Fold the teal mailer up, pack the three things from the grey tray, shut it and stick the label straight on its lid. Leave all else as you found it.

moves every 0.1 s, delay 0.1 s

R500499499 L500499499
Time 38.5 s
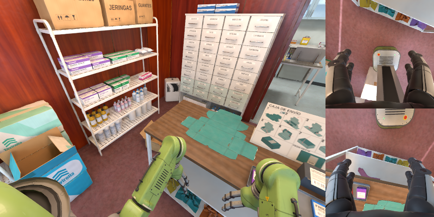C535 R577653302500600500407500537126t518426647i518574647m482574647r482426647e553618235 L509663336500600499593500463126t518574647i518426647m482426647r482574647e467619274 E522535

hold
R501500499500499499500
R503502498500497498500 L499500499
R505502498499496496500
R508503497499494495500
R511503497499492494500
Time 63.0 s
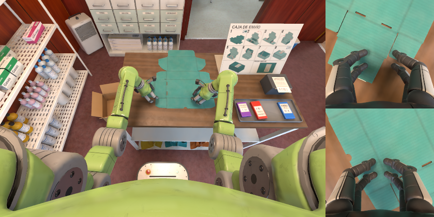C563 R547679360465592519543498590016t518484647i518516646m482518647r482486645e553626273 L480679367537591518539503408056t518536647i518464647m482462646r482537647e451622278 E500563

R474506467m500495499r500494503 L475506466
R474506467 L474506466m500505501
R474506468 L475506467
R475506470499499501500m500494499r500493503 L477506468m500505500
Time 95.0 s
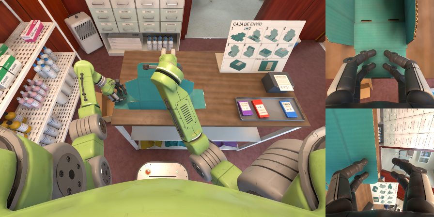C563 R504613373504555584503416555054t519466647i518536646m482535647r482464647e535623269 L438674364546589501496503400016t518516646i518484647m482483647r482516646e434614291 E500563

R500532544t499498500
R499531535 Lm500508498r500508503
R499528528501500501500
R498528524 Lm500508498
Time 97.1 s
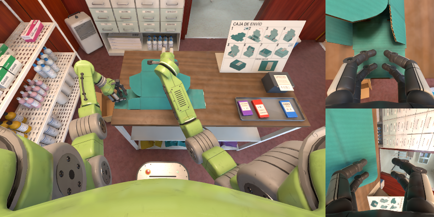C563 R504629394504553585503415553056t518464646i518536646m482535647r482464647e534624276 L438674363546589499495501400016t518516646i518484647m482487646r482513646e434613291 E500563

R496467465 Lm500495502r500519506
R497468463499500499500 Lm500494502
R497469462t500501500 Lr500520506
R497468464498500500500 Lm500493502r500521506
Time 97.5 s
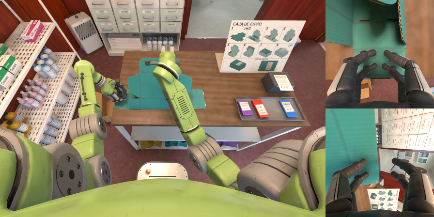C563 R504616379503553585502415553057t518463647i518536646m482535647r482464647e535623269 L438674363546589499495502400016t518516646i518484647m482487646r482513646e434614291 E500563

R497465467t500501499
R497462470498501500500 Lm500492503r500522507
R499462474498501500500t500498499i500502500m500502500r500498500 Lr500523507
R512475486495504504500t500493500i500508500m500508500r500493500 Lm500491503r500524507
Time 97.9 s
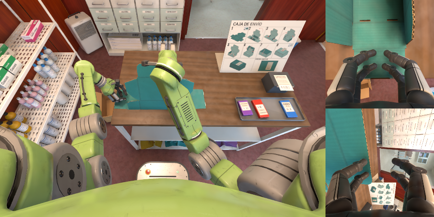C563 R503601365503555584503416555056t518464646i518536646m482535647r482464647e534618267 L438674363546589499495502400016t518516646i518484647m482487646r482513645e434614291 E500563

R528491498491509509500t500487500i500513500m500513500r500487500
R538502506489511511500t500484500i500516500m500517500r500483500 Lm500491503r500525506
R540504508489512512500t500483500i500518500m500518500r500482500 L501514495t500502500i500497500m500488503r500529506
R539504507489512512500t500483500i500518500m500518500r500482500 L507504494t500508500i500492500m500481502r500536504
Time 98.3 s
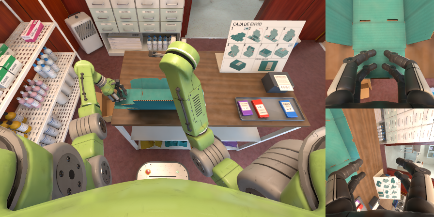C563 R515598363505564576520425563086t518448647i518551647m482551647r482449647e537613270 L438674363546589499496502400016t518516646i518484647m482486646r482513646e434614291 E500563

R538504506489512512500t500485501i500518500m500518500r500483500e509488514 L515493493t500513500i500487500m500473502r500544502
R537506506489511511500t500486500i500514500m500514500r500486500 L525491494499500499500t500516500i500483500m500470499r500548498
R537508505489511511500t500492500e511492517 L531493496500500500500t500517500i500482500m500485498r500530494
R535512504490512511500e510494516 L534496496500500501500t500517500i500482500m500491499r500501498
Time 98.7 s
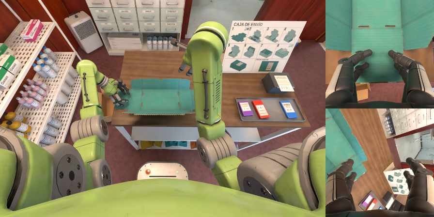C563 R531601365505577564542440568126t518428647i518573647m482573647r482427647e542609274 L446673360546589498496500400047t518532646i518469647m482457647r482558648e439614287 E500563

R532514506490514510500 L534497497500500501500t500513500i500486500r500489500
R527518507491515508500 L534498498500500501500r500487501
R523521507491516506500 L533500498500500501500r500492501
R520523508492517505500 L533500498500500501500
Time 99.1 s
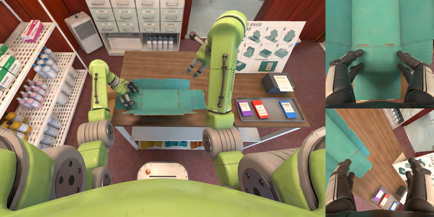C563 R543609368505585552563457565126t518426647i518574647m482574647r482426647e545606279 L459672360544590498495500400078t518547646i518453647m482453647r482551646e444614284 E500563

R518524508492517505500 L532499498i500499500r500498500
R517527508492517505500 L532499497500500501500e511506498
R517529508491517505500 L533499497e511506498
R518529509491516505500 L533500498501500501500
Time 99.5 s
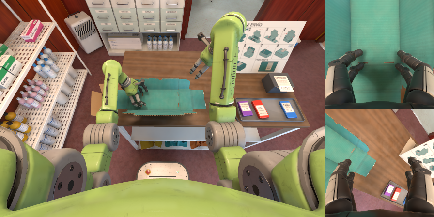C563 R551619371509592539580470552126t518426647i518574647m482574647r482426647e547604284 L472671359542591498495500400079t518548646i518453647m482452647r482548647e448615283 E500563

R517528509492516506500 L532500498501500501500
R517530508492517506500 L526506498
R517528509492517505500 L519511498
R517528509492516505500 L511516498500500500500
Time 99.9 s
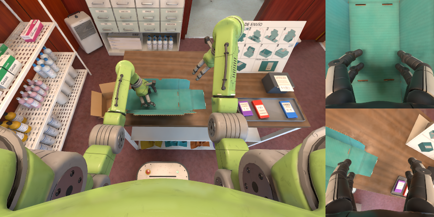C563 R558631375509597524592483534126t518426647i518574647m482574647r482426647e550602290 L484673359541591498495500400079t518548646i518452647m482452647r482548647e452617283 E500563

R516529509492516505500 L505517499
R516529509492516505500 L501516497
R518529510492517505500 Lm500497501
R518530511492517505500 Lm500497501r500497502
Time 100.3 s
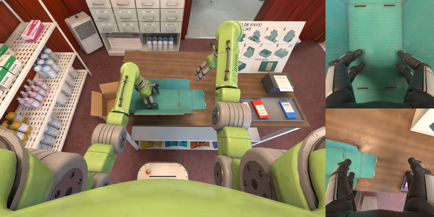C563 R565643379505599510599493513126t518426647i518574647m482574647r482426647e554599301 L486675360541591499496501400079t518548646i518452647m482454646r482550645e453617285 E500563

R517529511492516505500 Lm500497501r500497502
R511519507495510504500 Lr500496503
R504507503 L500515496m500496501
R499501501 Lm500495502r500494503
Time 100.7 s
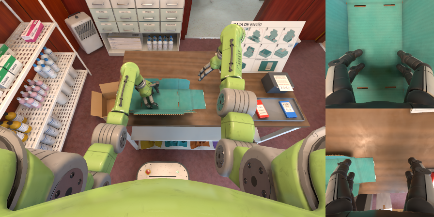C563 R571653382499600499600501495126t518426647i518574647m482574647r482426647e557596307 L486675360540592499495501400079t518548646i518452647m482455646r482551645e452617284 E500563

R499499500501500499500 Lm500494502
Lm500493502r500493503
R499502502
R495513511504499500500 Lm500493501r500493502
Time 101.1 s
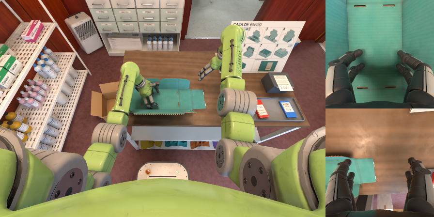C563 R571653382500600500600500495126t518426647i518574647m482574647r482426647e557597307 L486675360540592499495501400079t518548646i518452647m482454647r482550646e453617285 E500563

R490526521508498500500 Lm500492501
R487534526510497500500 Lr500493502
R485533527510497499500
R480527522509498499500 Lm500491500r500492502
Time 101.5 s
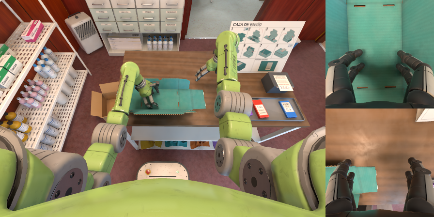C563 R567663390500599510600500498126t518426647i518574647m482574647r482426647e555603309 L486675360540592499495501400079t518548646i518452647m482454647r482550647e452617285 E500563

R474520515506499500500e489514499
R471511506503499500500
R472505497500499500500 Lm500490500r500491502
R481502484495500500500
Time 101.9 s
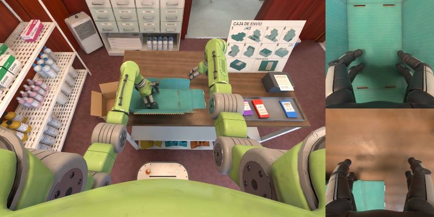C563 R557668395500599516600500500126t518426647i518574647m482574647r482426647e551606308 L486674360540592498495500400079t518548646i518452647m482454646r482549647e453616285 E500563

R490503473491500500500
R493501470490500500500r500499499 Lm500489501
R490500470491500500500 Lr500491502
R485499473493500500500
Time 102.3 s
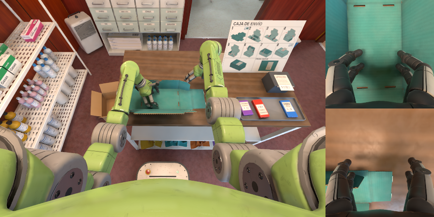C563 R552669384500600506600500499126t518426647i518574647m482574647r482427647e549606303 L486674360540592498495500400079t518548646i518452647m482453646r482549647e452616285 E500563

R480498475495500500500 Lm500489500r500490501
R478499476 Lm500488500
R477500477r500497499
R477502487
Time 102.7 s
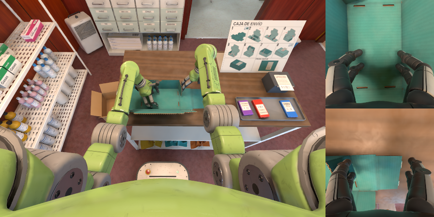C563 R544668373501600501600499499126t518427647i518574647m482574647r482427647e546608295 L486674360540592499495500400079t518548646i518452647m482453647r482549646e453616285 E500563

R475503500t500498499
R476506509r500501500 Lm500489500
R478508511t500497498r500501500
R479510510t500497498
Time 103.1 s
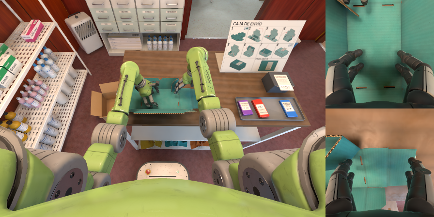C563 R534669372500600501600500499126t518428647i518574647m482574647r482426646e542607297 L486674360540592499495501400079t518548646i518452647m482452647r482548646e453617285 E500563

R481510508t501497499 Lr500491502
R488507505
R495504503
Re500505500 Le499505497
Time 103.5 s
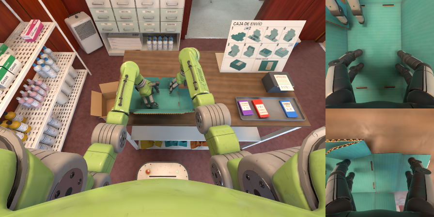C563 R528672374500600500600500499126t519425646i518574647m482574647r482426646e540607299 L486674360540592499495500400079t518548646i518452647m482452647r482548646e453616285 E500563

hold
Rt500501500
R501500500
R505496486 Lm500488500
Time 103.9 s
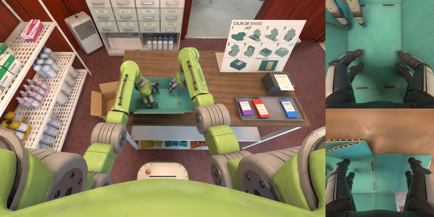C563 R528672374500600501600500499126t519425646i518574647m482574647r482426646e540608299 L486673360540592499495500400079t518548646i518452647m482452647r482548646e453616285 E500563

R512492470t500501501
R522491463
R532492467
R544497479 Lr500490502
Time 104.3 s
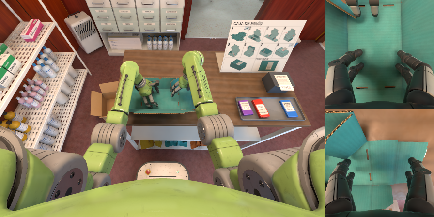C563 R534668363500600502600500499126t519426647i518574647m482574647r482426646e544610285 L486673360540592499495500400079t518548646i518452647m482452647r482548646e453616285 E500563

R553500489498500500500
R554501492495500500500
R549501488492500500500
R538501479487500499500e511494505
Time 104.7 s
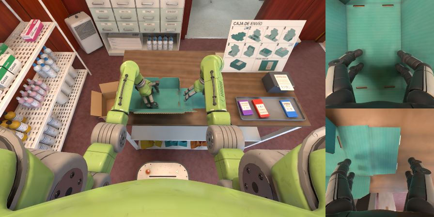C563 R554667356499600498600501499126t519426647i518574647m482574647r482426646e550610282 L486673360540592498495500400079t518548646i518452647m482452647r482548647e453616285 E500563

R527500469483500499500e508493505
R514502459481500499500
R505504451481500499500 Lm500489499r500491501
R496506451482500499500
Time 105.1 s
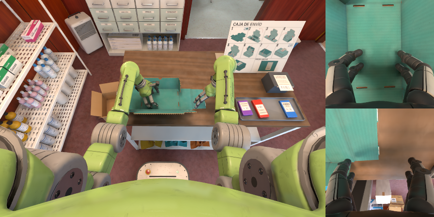C563 R564669341500597476600500499126t519426647i518574647m482574647r482426646e552608280 L486675360540592498495500400079t518548646i518452647m482452647r482548647e452616285 E500563

R488506458484500500500
R477507475488500500500 Lm500490500
R470507492492500500500 Lr500492502
R476505512498500500500 Lm500491500
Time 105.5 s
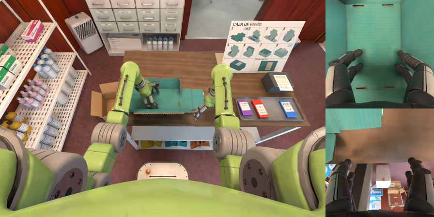C563 R558670326500591459600500499126t519426647i518574647m482574647r482426646e550604277 L486675360540592498495500400079t518548646i518452647m482450646r482547646e452616286 E500563

R488502525504500500500
R495500532508500500500e499509510 Le499505496
R494500532510500500500 Lm500492501r500492502
R491499531512500500500
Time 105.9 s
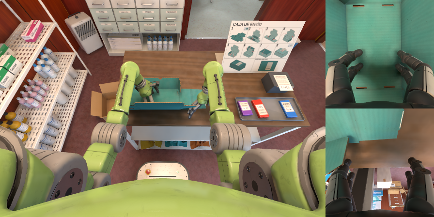C563 R553670335500594465600500500126t519426647i518574647m482574647r482426646e549605282 L486674360540592498495500400079t518548646i518452647m482450646r482548646e452615286 E500563

R487497530514500500500t500500499 Lr500492502
R483496527514500500500
R481496526513500500500 Lm500492500
R480497525512500500500t500498499
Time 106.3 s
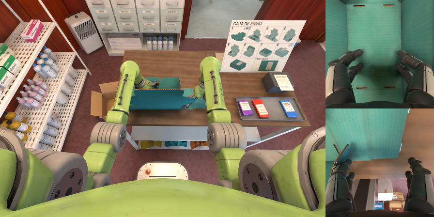C563 R548669347500598482600500500126t519428647i518574647m482574647r482426646e547608282 L486674360540592498495500400079t518548646i518452647m482451647r482548647e453615285 E500563

R479499524511500500500
R477501514510500501500t500497499 Lm500493500
R476503504508500501500t500499500r500497499
R476506496505501500500r500495499
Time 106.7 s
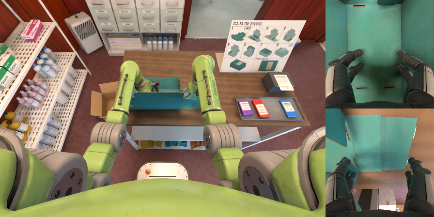C563 R539668354500600497600500500126t519425646i518574647m482574647r482430648e545611279 L486674360540592498495500400079t518548646i518452647m482451646r482549647e452615285 E500563

R477508494t500501501
R479509493500500500500r500495499 Lr500491501
R482510492r500497499
R489507495r500498499 Lm500494501
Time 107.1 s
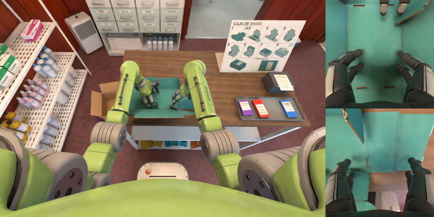C563 R530671352500600500600500499126t519426647i518574647m482574647r482425647e543612276 L486674360540592498495500400079t518548646i518452647m482451646r482548646e453615285 E500563

Re499505497 Le499505496
R499501501r500500499
hold
hold
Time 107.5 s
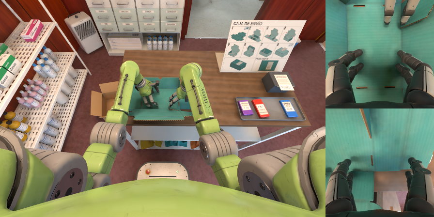C563 R528671350500600500600500499126t519426647i518574647m482574647r482424646e542613275 L486673360540592499495501400079t518548646i518452647m482451647r482549646e453614285 E500563

R505492517r500501500 Lm500494501
R508481531t500503500i500497500m500498500r500504501
R507467533t500508500i500492500m500492500r500510501 Lm500495501r500491502
R503460524500499500500t500511500i500489500m500489500r500513501 L500514498
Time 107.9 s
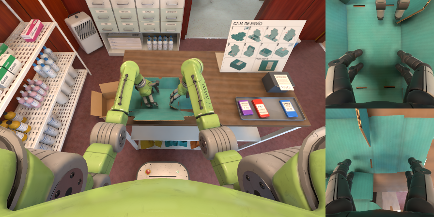C563 R530666358500600500600500500126t519428647i518571647m482572647r482427646e542608284 L486673360540592499496501400079t518548646i518452647m482451647r482548646e453614285 E500563

R497462515501496501500t500510499i500489499m500490499r500512500 L500505498r500490502
R492471508502491501500t500508499i500490499m500491499r500511499 L497494498499499499500t500504500i500496500m500491500r500493502
R490483503502486502500t500506500i500489500m500490500r500511500 L484487500498493500500t500509500i500491500m500485499r500502502
R492490500503483503500t500505500i500488500m500489500r500512500 L470482502498486502500t500514500i500486500m500485498r500516500
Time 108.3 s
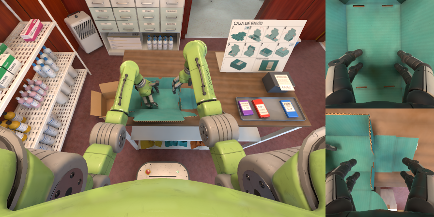C563 R528652362499600502600501508100t518441646i518557646m482558647r482444647e541602286 L485672359540592498497499400084t518550647i518450647m482445647r482543648e452613283 E500563

R493495497503482504500t500506500i500488500m500489500r500512500 L462482501497483503500t500515500i500483499m500488499r500523498
R493497496504482504500t500507500i500488500m500489500r500512500 L460483502496482503500t500514501i500483500m500489500r500524498
R492498497504481503500t500508500i500495500m500489500r500505500 L460484503496482504500t500512500i500488499
R491499498503481503500t500509500i500495500m500496500r500505500 L461486504496482505500i500494500r500508499
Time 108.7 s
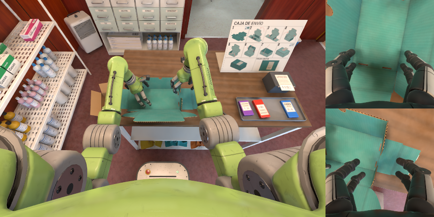C563 R525650362493600506594505534077t518449647i518543647m482545647r482458647e542604284 L470665360536593503521495402124t518569647i518429647m482428646r482570647e448609281 E500563

R491499499503481503500t500509500i500496500m500495500r500504500 L461485504496482505500
R491500499503481504500t500499500i500499500m500499500r500501500 L460485504496482504500
R491500498503481504500t500504500i500488499m500487499r500512499 L462486505497482504500
R491499498503482504500t500502500i500498500m500498500r500501500 L464487507497482504500
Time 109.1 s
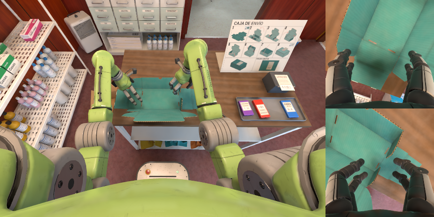C563 R521650362487599507581507558067t518456647i518539647m482539647r482461647e542606283 L453659362530595506546491412126t518574647i518426647m482426646r482574647e444605282 E500563

R491498498504482503500t500505500 L468490510497482504500
R491499498504481503500t500503500 L472493513498481504500
R491500498503481504500i500502500 L477497515499481503500
R492500498503482504500 L481499516500481503500
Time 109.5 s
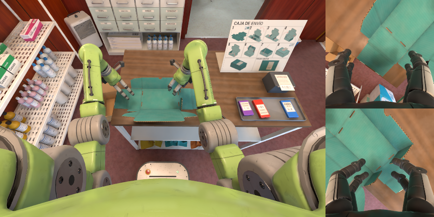C563 R517650361480598507562507578060t518461647i518537647m482537647r482463647e542607283 L440655367523597510568491427126t518574647i518426647m482426646r482574647e441602286 E500563

R492499499503482504500t500501500 L483500517501481503500
R492500498503481503500 L484500518501481503500
R493501498503481503500 L485502519501482503500
R494501498503481504500 L485502520501482503500
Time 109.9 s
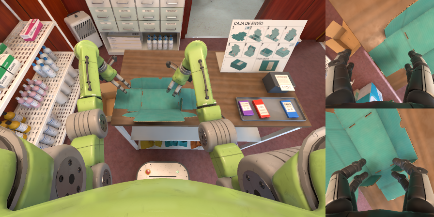C563 R513650361474596505539505592059t518462647i518538647m482537647r482462647e542608283 L433656375517598515585493448126t518574647i518426647m482426646r482574647e439601291 E500563

R494502499503481504500 L485502521502481503500
R494503499504482504500 L486502521502481502500
R494504499504482504500 L486502520501481502500
R493509498503484504500 L485502520501481503500
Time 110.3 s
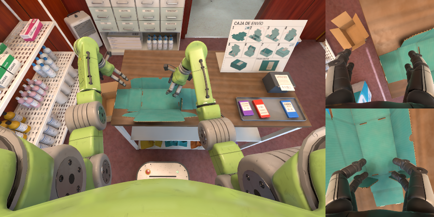C563 R510651361468595502513502599059t518462647i518538647m482537647r482462647e542609285 L426657384509598519596496473126t518574647i518426647m482426646r482574647e437599298 E500563

R492525498502490504500 L485502521501481503500
R492543498501496505500 L487502519501483503500
R496550498500499505500 L492500512501489502500
R499546499500500504500
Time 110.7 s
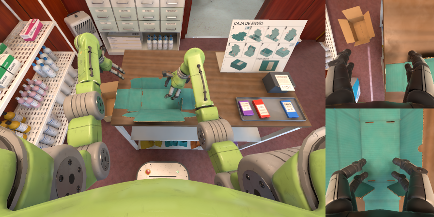C563 R507663360462592500500500600059t518462647i518538647m482537647r482462647e542616284 L420658393501598520600499498126t518574647i518426647m482426646r482574647e436596304 E500563

R501535499
R501525498501501501500
R501514497m500501500
R501514496 L501501500
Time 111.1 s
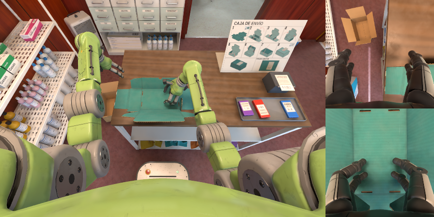C563 R506674362459591501500499600059t518462647i518538647m482536646r482461645e543619285 L419658393500598521600500499126t518574647i518426647m482426646r482574647e436596305 E500563

Rm500502501
Rr500500502
L502503502
Rm500504502r500502503 L509515504499500500500
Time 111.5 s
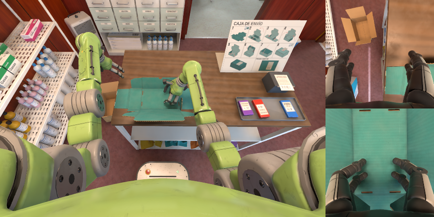C563 R506674362460591501500499600059t518462647i518538647m482536646r482461645e543619286 L420658394500598521600500499126t518574647i518426647m482426646r482574647e437597306 E500563

Re501504497 L518527506497500500500e507512510
L526527506
R502514497m500505501 L531518504498500500500
Rr500502503 L530508498498500500500
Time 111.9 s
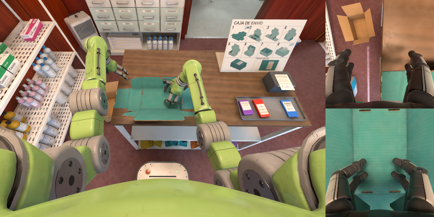C563 R507672362460592501500499600059t518462647i518538647m482536646r482461646e543617286 L427667396500598518600500499126t518574647i518426647m482426646r482574647e440599309 E500563

Rm500506501 L526503490497500500500
Rm500507501 L516501479495500500500
Rr500503502 L508501471492500500500
Rm500508501 L507500469490500500500
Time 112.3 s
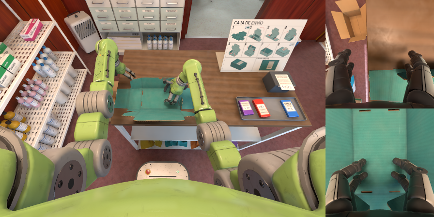C563 R506672362460591500500500600059t518462647i518538647m482536646r482461646e543617286 L436668390500599513600500500126t518574647i518426647m482426647r482574647e443600305 E500563

Rr500503502 L511500470490500500500
L517498472493500500500
L520497473496500500500
Rm500509502 L523498475r500502499
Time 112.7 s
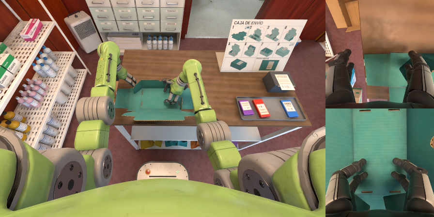C563 R507673362460592500500500600059t518462647i518538647m482536646r482461646e543617286 L441668377500600502600500500126t518574647i518426647m482426647r482573647e446600298 E500563

L524499477
Rr500503502 L524501488r500503499
Rm500509501r500503502 L524503500r500501499
Rm500509501 L524506509r500499500
